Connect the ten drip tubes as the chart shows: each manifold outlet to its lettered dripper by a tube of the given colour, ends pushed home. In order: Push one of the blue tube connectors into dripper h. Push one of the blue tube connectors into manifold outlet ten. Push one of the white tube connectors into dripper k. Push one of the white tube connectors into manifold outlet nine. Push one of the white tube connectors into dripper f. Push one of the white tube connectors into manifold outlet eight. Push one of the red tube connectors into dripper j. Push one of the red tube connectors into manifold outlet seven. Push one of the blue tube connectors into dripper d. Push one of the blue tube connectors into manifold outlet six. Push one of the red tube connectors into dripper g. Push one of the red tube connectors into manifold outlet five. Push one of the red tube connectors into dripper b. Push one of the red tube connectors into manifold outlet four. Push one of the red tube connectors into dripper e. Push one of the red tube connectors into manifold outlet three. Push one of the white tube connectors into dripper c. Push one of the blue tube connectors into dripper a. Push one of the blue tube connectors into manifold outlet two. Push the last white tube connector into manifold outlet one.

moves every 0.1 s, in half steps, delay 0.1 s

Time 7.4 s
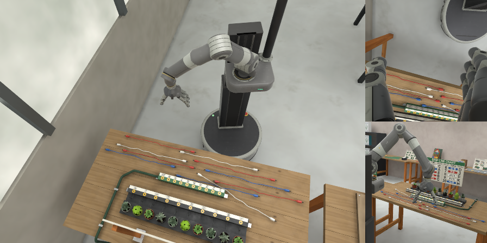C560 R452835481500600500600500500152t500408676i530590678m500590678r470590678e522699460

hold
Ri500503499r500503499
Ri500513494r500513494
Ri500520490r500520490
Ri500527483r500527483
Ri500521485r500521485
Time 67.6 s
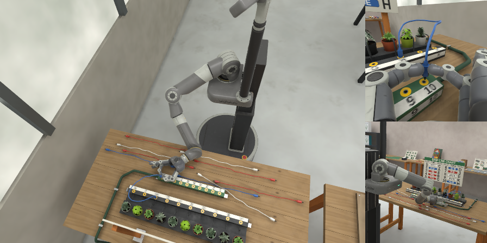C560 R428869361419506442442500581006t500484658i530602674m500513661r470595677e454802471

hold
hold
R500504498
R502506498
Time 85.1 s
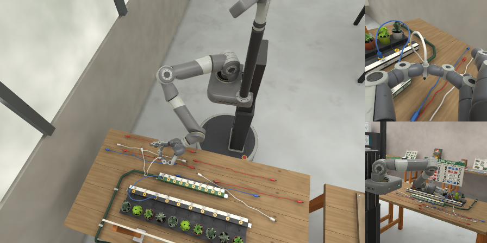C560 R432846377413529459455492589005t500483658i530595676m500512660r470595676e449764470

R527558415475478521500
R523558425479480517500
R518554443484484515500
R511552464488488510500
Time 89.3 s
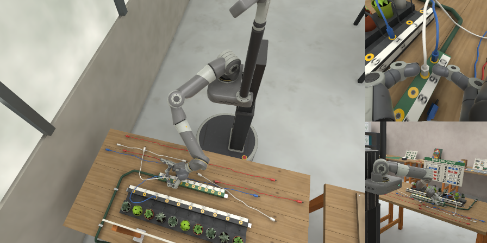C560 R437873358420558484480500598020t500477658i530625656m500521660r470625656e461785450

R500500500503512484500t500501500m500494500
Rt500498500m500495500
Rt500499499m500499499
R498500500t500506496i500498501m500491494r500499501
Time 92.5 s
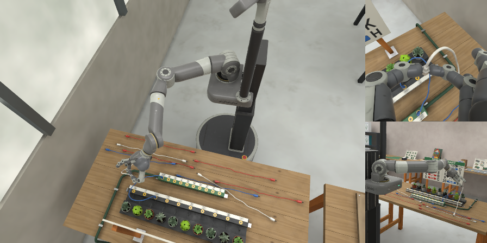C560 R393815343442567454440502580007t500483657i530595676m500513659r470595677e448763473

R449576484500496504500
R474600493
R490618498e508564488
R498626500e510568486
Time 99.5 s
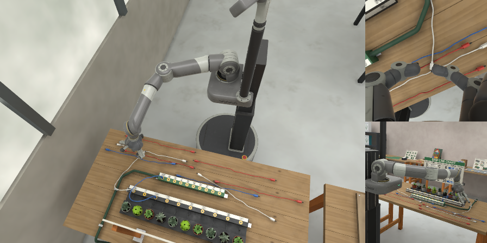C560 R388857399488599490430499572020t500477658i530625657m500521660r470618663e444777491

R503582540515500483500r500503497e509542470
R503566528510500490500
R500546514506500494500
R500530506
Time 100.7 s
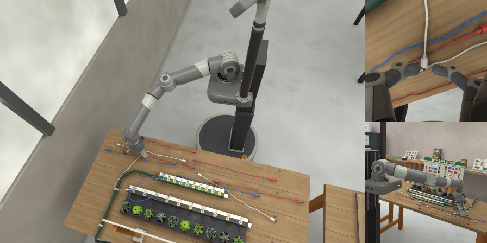C560 R389878408500600500430500572020t500477658i530625657m500521660r470622659e446787485

R504536500
R502526500
R500516500
R500508502
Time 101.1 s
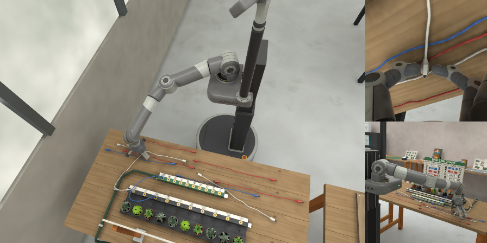C560 R389885408500600500430500571020t500477658i530625657m500521660r470624657e447790483

hold
hold
Rt500505500m500496500
Rm500495500
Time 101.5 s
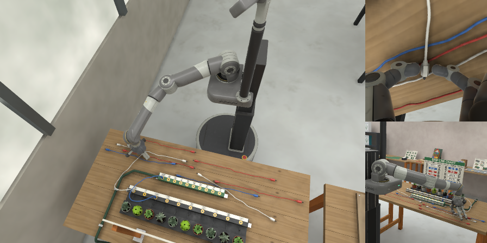C560 R390886408500600500430500571020t500477658i530625657m500521660r470624657e447790484

R500500500t500505500m500495500
Rt500504500m500495500
R500500500t500504500m500495500
Rt500499499m500499499
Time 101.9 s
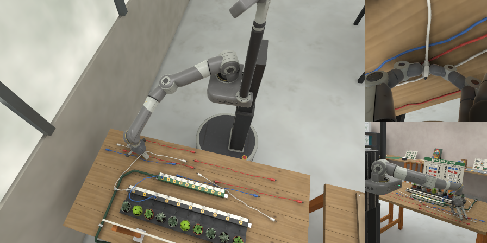C560 R389886408500600500430500571010t500482658i530625657m500515660r470624657e447790484

Rt500501497i500498501m500496497r500498502
Rt500503498i500497502m500494497r500496504
Ri500497503m500495498r500495505
Ri500495504
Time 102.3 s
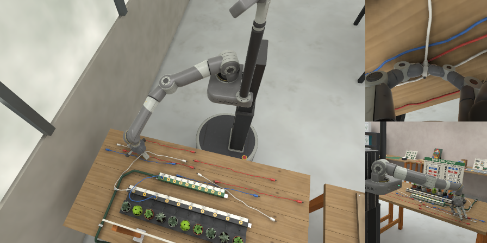C560 R389886408500600500430500571007t500483657i530622659m500513659r470623658e447790484

Rt500504499i500494505m500494498r500498501
Rt500504498m500493497r500499500
Rt500505498i500496503r500499501
Rt500505497i500497502m500491495r500495504
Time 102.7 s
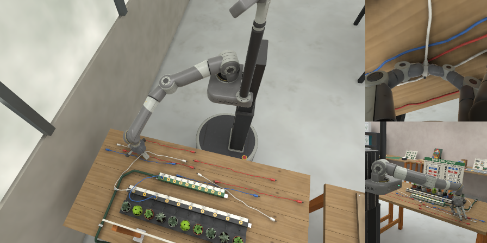C560 R389885408500600500430500571006t500483658i530617663m500513660r470619662e447790484

Rt500506497i500497502r500494505
Ri500497502m500490495r500498502
R500496500500500502500i500497502m500489494r500499501
R500488500500500504500t500507496m500488494
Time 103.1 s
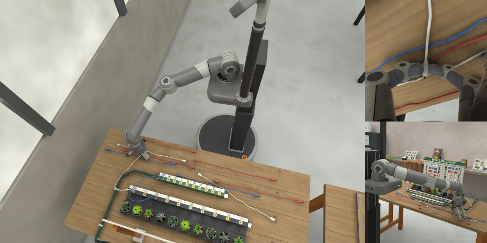C560 R389885408500600500430500571006t500484658i530614666m500513660r470615665e447790484

R502472498498502510500i500497502m500487493r500501499
R508454496497504516500
R514430490497506524500t500509495i500497502m500486492r500501499e488452550
R520412485497508530500m500485492r500498502e490438548
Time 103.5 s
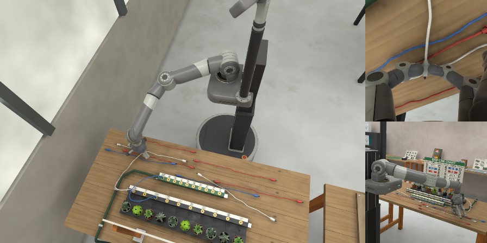C560 R390880407492600499431495572006t500484658i530610668m500513660r470615665e445785489

R527400477495510534500i500498502m500485491r500496503e491422534
R531394473493512536500e497412524
R533390471493510536500t500510494i500497502m500483490r500498501e502412510
R537392469493510536500t500511494i500499500m500483489r500498501e506418494
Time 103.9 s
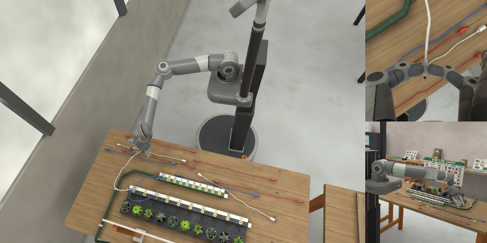C560 R395858403466594496440482578006t500484658i530609669m500513660r470613667e443769498

R549408462491510536500m500482489r500497502e509428480
R559426456487508538500t500512493i500498501m500481488r500495503e513434464
R574450447483504539500i500496502e512454456
R586468443479500537500m500480487r500496502e512474446
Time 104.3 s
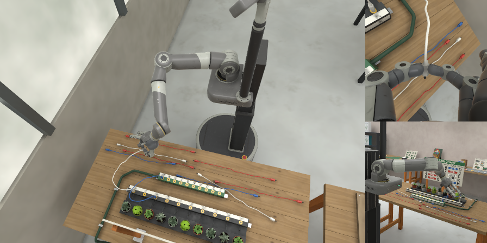C560 R405837395441580492452472583006t500484658i530607670m500513660r470609669e445752494

R590486441473496535500t500513492i500496502m500479486r500496502e508500446
R588500439469492533500r500495502e506520444
R578522437465488533500i500497502m500478485r500495502e504546440
R564544436461484533500t500514491m500477485r500496502e502576442
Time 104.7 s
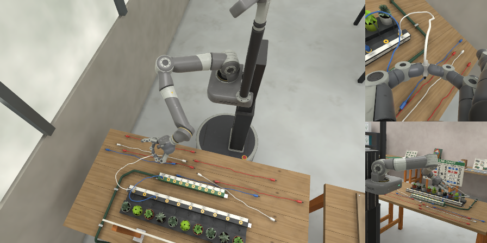C560 R426832380421555474456479588006t500484658i530602673m500513660r470602672e448754479

R546568436461482533500e504602444
R532586439461482531500t500515491i500497501m500476484r500498501
R524594445465482527500
R520592453469484525500t500516490i500497501m500475483r500497501
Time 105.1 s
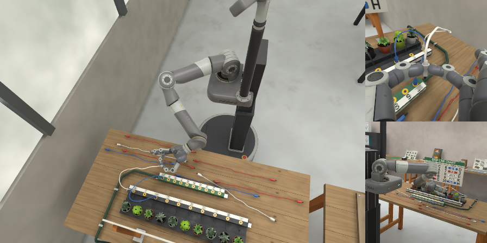C560 R435847365416525452449494586005t500484658i530599674m500513660r470599674e450777467

R513582466477486519500
R507572478486490512500i500498501m500474482r500497502
R502556490492496506500
R500542500498498502500
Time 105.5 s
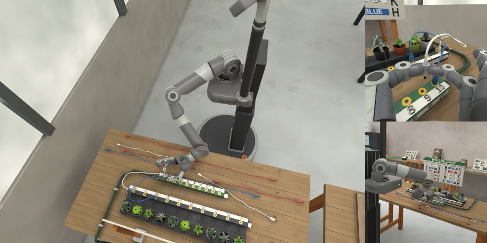C560 R438861358419507442442500582005t500484658i530597675m500513660r470596675e455791461

R498528502
R496518502
R498510502
hold
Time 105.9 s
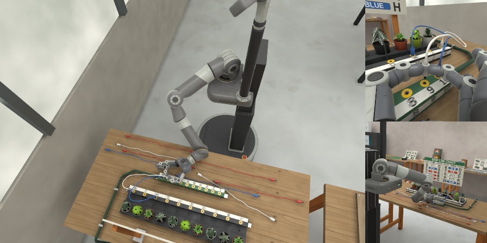C560 R438868358419506441441500581005t500484658i530596676m500513661r470595676e457796460

hold
hold
R500504500
R502508498
R502512498
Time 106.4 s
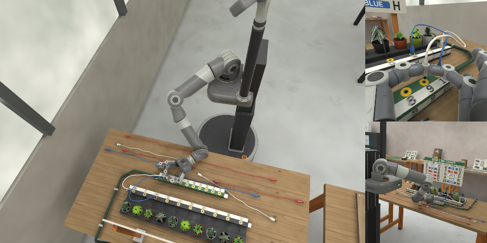C560 R438869358419506442441500581005t500484658i530596676m500513661r470595676e457796460

R500512500
R500512502
R500510502
R500508500
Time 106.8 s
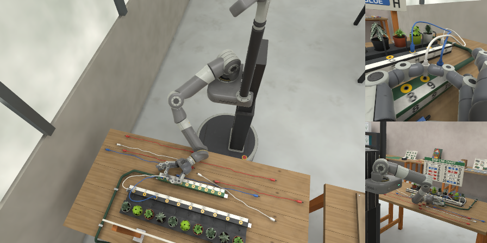C560 R438872358419506442441500581005t500484658i530596676m500513661r470595676e459798459

hold
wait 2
R500508500
R500512500
R500516502
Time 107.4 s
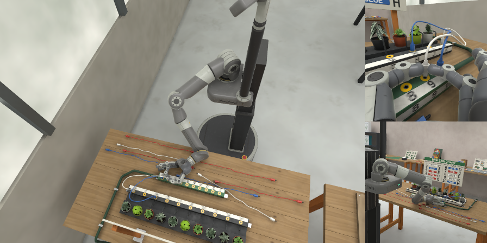C560 R438872358419506442441500581005t500484658i530596676m500513661r470595676e459799459

R500518502
R500520500
R500524500
R500526502
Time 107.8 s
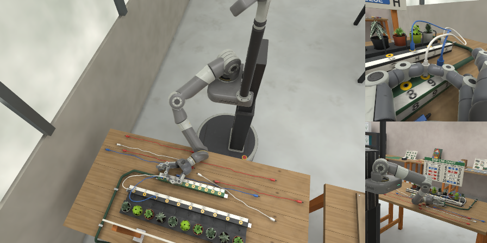C560 R438873358419505441441500581005t500484658i530596676m500513660r470595676e459800459

R500526500
hold
R500522500
hold
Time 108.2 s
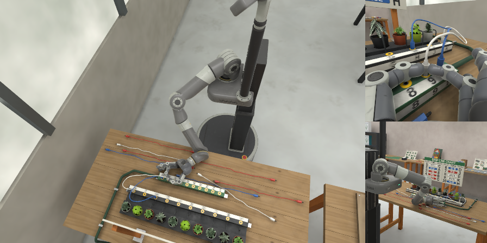C560 R438874358419505441441500581005t500484658i530596676m500513660r470595676e460801458

hold
R498510500t500508495m500486492e500496492
R498500502t500501500m500499500
R498498500t500498500m500501500
R498498500t500497500m500503500
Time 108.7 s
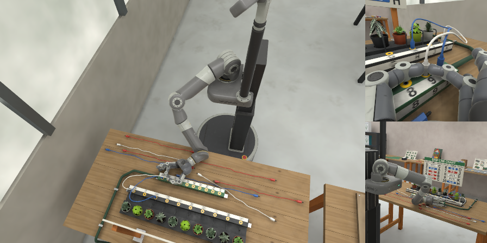C560 R438874358419506441441500581006t500484658i530596676m500513661r470595676e459799458

Rt500496500m500504500
Rt500492500i500508496m500509500r500508496
Rt500492501i500516491m500507500r500517491
Rt500496500i500517490m500504500r500522486
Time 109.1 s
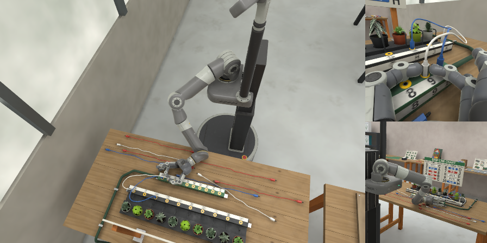C560 R438874358419506442441500581018t500478658i530600674m500519660r470599674e459799458

R502500502t500499500i500516490
R506498504t500501500i500512491r500513490
R512492508t500501500i500510492
R518482513500500494500r500506495
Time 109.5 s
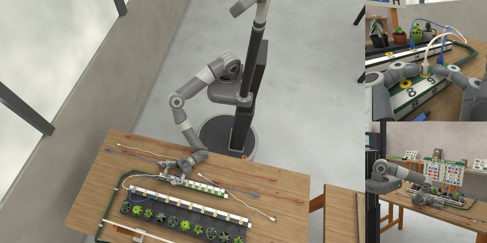C560 R439874358419506442441500581023t500476658i530618663m500522661r470619662e459799458

R523472517500498486500i500504497
R525462521499496476500
R527454523499496466500i500501499
R525448527498496456500
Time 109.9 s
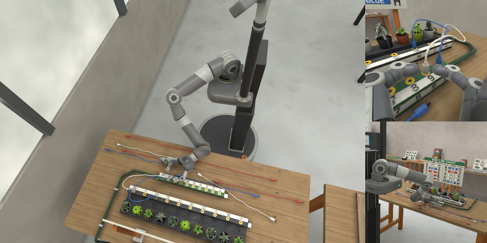C560 R444867362422517440440508580022t500476658i530625657m500522661r470624657e452790466

R523448531500496450500e464402561
R523456537500496448500e470400567
R523464541502500446500m500499499
R524476547504502446500t500501500
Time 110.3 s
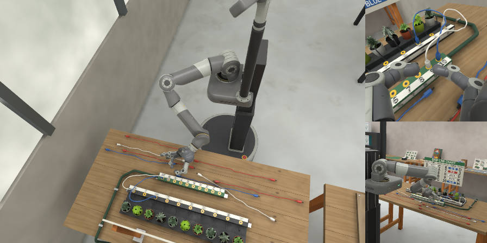C560 R450857370435544438446530579022t500476658i530625657m500522661r470625657e446770481

R524484549506504446500m500499500
R524490547510508448500
R524496545512512450500
R521502539514518453500
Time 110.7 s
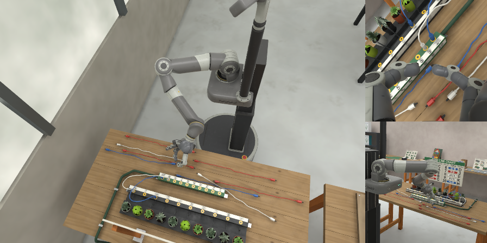C560 R455855379452567443462543582021t500477658i530625657m500521660r470625657e444758491

R517508533518522455500
R513516526523524457500e512458488
R511522520525526459500e509472478
R509528516527528461500e507486468
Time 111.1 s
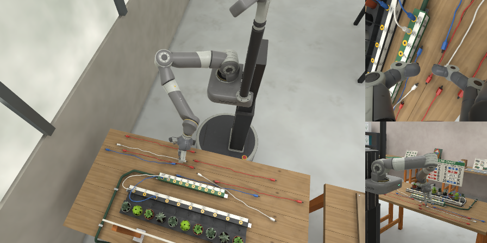C560 R460858388472588462494538592020t500477658i530625657m500521660r470625657e447747493

R506534514527530463500
R508542512525528467500
R506546510523522473500
R502548508517516481500
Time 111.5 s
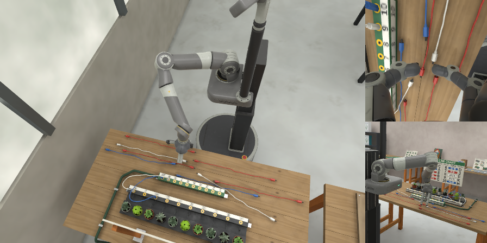C560 R462866392491598484522518596020t500477658i530625657m500520660r470625657e447749485

R502544504512512488500e497536478
R502534504e498530486
R500524502e498520494
hold
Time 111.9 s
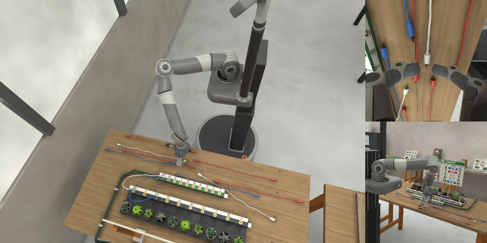C560 R463875393498600492530509595020t500477658i530625657m500520660r470625657e447754482

R500504500
hold
hold
R502508500
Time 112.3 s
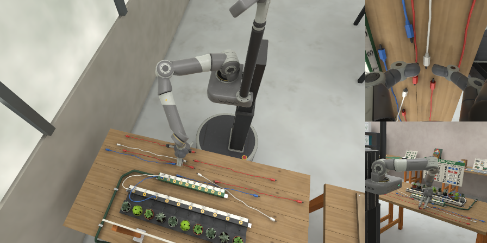C560 R462876393497600491530509595020t500477658i530625657m500520660r470625657e447756481

R502518500
R500528500
R498534500
R500530502
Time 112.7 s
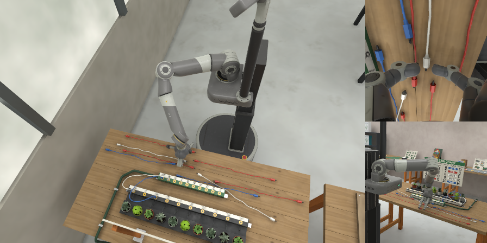C560 R462881393497600492530509595020t500477658i530625657m500520660r470625657e447759480

R500522502500502500500
R500514500
R500510500e498514502
hold
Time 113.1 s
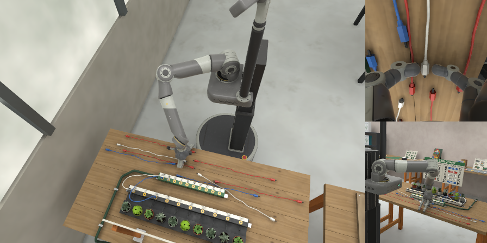C560 R462885393497600492531509595020t500477658i530625657m500520660r470625657e447761479

hold
hold
Rt500505500m500495500
hold
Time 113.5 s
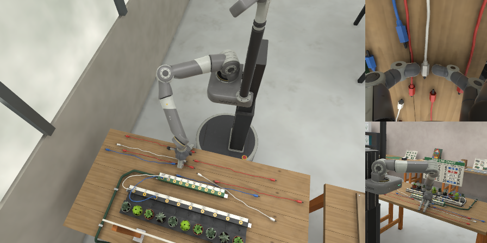C560 R462886393497600492530509595018t500478658i530625657m500520660r470625657e446763479

R500502500m500495500
Rt500504500m500495500
Rm500495500
Rt500504500m500495500
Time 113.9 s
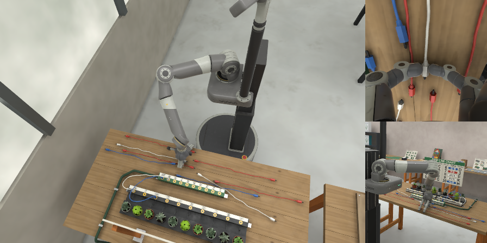C560 R462886393497600492530509595008t500482658i530625657m500514661r470625657e446763479

Rt500502498i500499501m500495497r500499501
Ri500496504m500495496r500496503
Rt500504497i500494505m500492496r500494505
Rt500505497i500494505r500494505
Rt500506497m500492496r500495504
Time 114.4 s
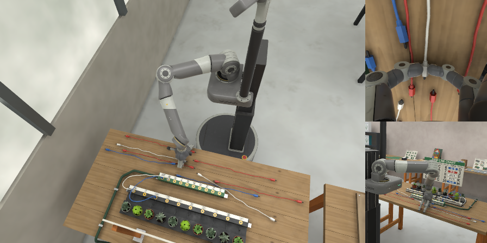C560 R462886393497600492530509595007t500482658i530622660m500512660r470621660e446763479

Ri500495504m500491496r500494505
hold
Rt500507496i500494504m500490495r500493505
hold
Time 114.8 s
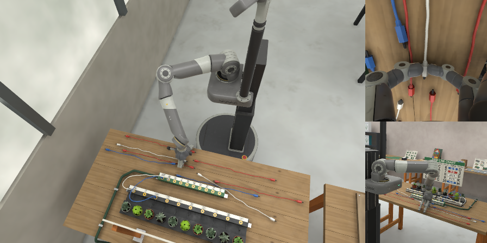C560 R463886393498600492530508595006t500483658i530618663m500512660r470619662e446763479

R500500498t500508496i500494504m500488494r500493505
Rt500509495i500493505m500488493
R498498496
R498492496t500510494m500486492r500493505
R498480496498498504500i500493505r500492505
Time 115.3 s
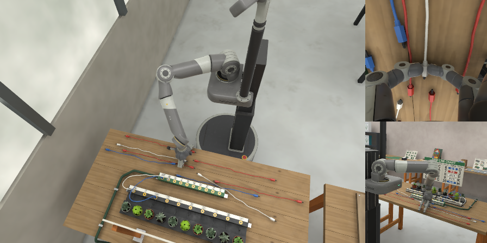C560 R463886394498600492530508595006t500483658i530616664m500512660r470617663e446763479

R496464498498498506500i500492505m500485491r500492505
R488446502496498510500t500511494i500493505m500484491r500494504
R478424509496498514500t500511493i500496503m500484490r500496503e507436520
R470404511497496516500e511426528
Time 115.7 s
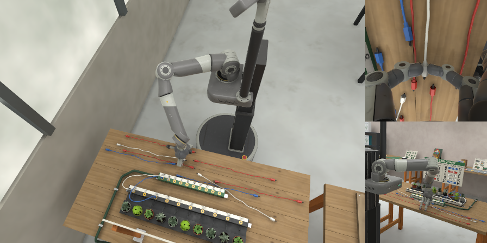C560 R460876394492599490528512595006t500483659i530608669m500512660r470609668e447751482

R460394511499496518500t500512492i500497502m500482489r500496503e515418531
R454390514499496518500e519418535
R453390516499496518500t500513492m500481489r500496502e523420537
R455390516499496518500i500498501m500480488e529420537
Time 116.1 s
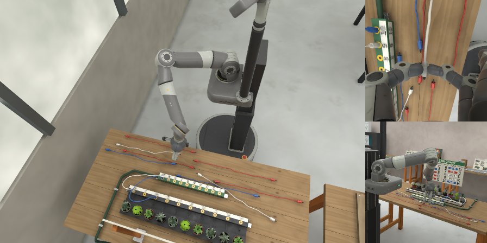C560 R451853396478597488523518596006t500483658i530605671m500512660r470605671e451733490

R452388514499496518500t500514491m500480487r500497501e533424537
R453390516501494518500e533432541
R453394522503488518500t500515490i500497501m500478486r500498501e534438547
R455396534505482516500e534446555
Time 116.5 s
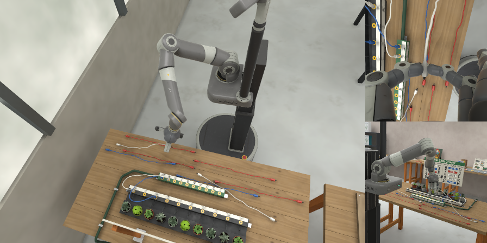C560 R442831399467593485518521596006t500483659i530604672m500512660r470602673e457721497

R458400545506478514500t500516490i500496502m500477485r500498502e534452567
R458404555510474514500e535460575
R458408567513472516500t500517489i500497502m500476484r500497502e535470583
R461412573513472516500e537478589
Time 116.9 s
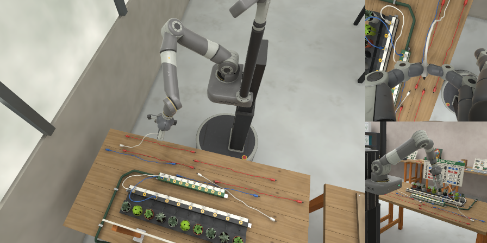C560 R432808408459590484499517598005t500483659i530600674m500512660r470600674e464710512

R463412575512472514500t500517488i500497501m500475483e539484589
R464420571512474512500r500498501e535492581
R468430563512478512500e530498567
R474446549510482510500e522504551
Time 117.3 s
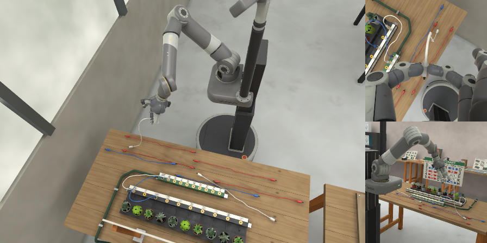C560 R424789424453587482476507597005t500483659i530596676m500512660r470598675e473707532

R483462533506488506500i500499501r500498500e515504533
R489478518504494504500e509502518
hold
hold
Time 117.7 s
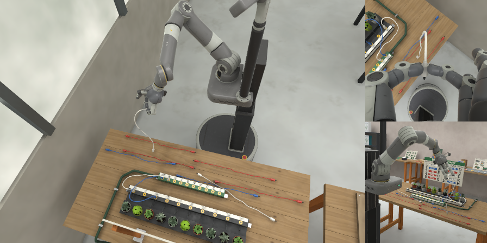C560 R419780433450585482466500594005t500483659i530595676m500512660r470595676e476707540

hold
hold
hold
R502502500
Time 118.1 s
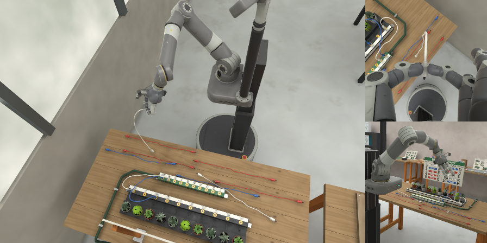C560 R419780433450585482466500594005t500483659i530595677m500512660r470595676e476707540

R504512494498500502500
R506528488498500506500
R507550478496500512500e485504480
R513570468494500514500e475510471
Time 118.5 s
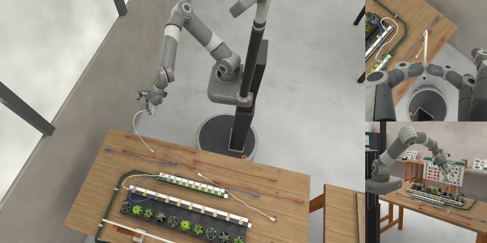C560 R420784431447583481466500594005t500483659i530595677m500512660r470595676e475708538

R519590459493500518500e464516455
R522602455493500520500e454524438
R524604447493498522500e441538424
R526600441493496522500e437552412
